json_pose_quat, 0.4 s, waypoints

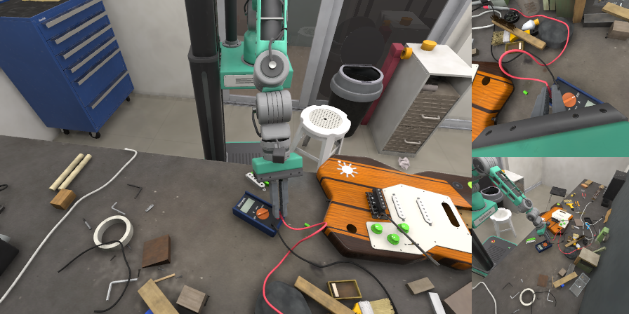R 60 -669 63, 9 -52 -85, -99 -17 0, 9. Camera -51 -974 601, 0 68 -74, 100 -1 -1
{"arm": {"position": [0.060, -0.669, 0.063], "rotation": [0.176, 0.736, -0.619, 0.210], "gripper": 0.009}}

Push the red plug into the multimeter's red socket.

{"arm": {"position": [0.059, -0.670, 0.060], "rotation": [0.178, 0.735, -0.620, 0.210], "gripper": 0.000}}
